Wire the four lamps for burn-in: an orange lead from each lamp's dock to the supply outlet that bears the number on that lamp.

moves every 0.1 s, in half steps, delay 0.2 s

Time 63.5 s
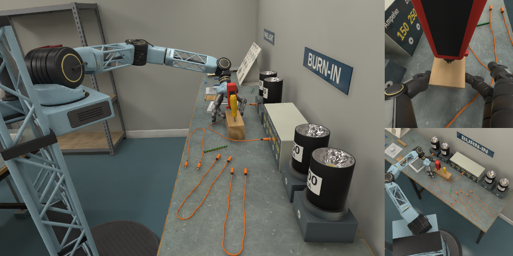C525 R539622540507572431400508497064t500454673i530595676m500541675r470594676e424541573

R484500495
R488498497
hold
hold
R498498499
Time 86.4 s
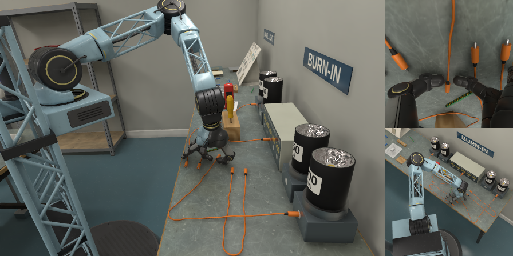C525 R510636455504598522412493547017t500479657i530625657m500519660r470624657e477503531

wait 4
R499498502t500502500m500497500
Rt500505500m500495500
hold
R500502500t500504500m500495500
Rt500503500m500495500
Rt500503500m500495500
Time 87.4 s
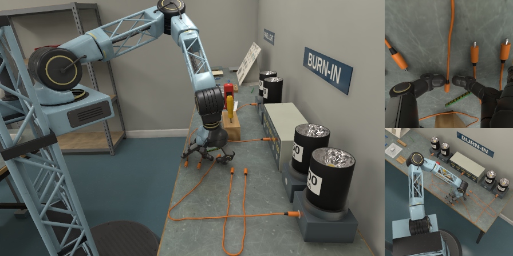C525 R509636456504598522412493547010t500482658i530625657m500515660r470624657e477503531

Rt500503500m500495500
Rt500504500m500495500
Rt500504500m500495500
Rt500504500m500495500
R498502499t500501499m500497498
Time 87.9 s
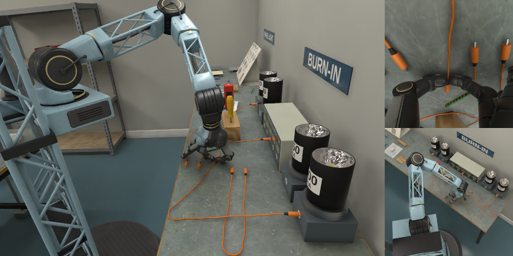C525 R510636456504598522412493547000t500486658i530625657m500509660r470624657e477503531

Rt500504498i500496504m500493496r500498502
R500500500i500494505r500496504
R500494500t500504498i500493506r500495505
R500488500i500492506m500493496r500492506
R500480500i500492506r500492506
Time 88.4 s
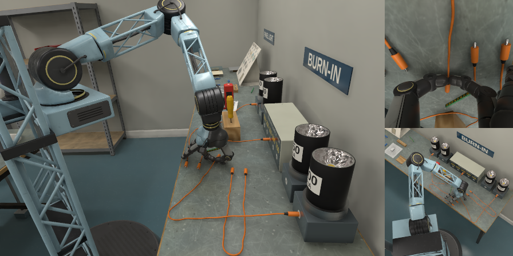C525 R509636456504598522412493547000t500487658i530622659m500508661r470623658e477503531

R500472500i500492506m500494497r500492506
R500466500i500492505r500492505
R499462502i500492505r500492505
R500464500r500493504
R500478500i500495503r500494503
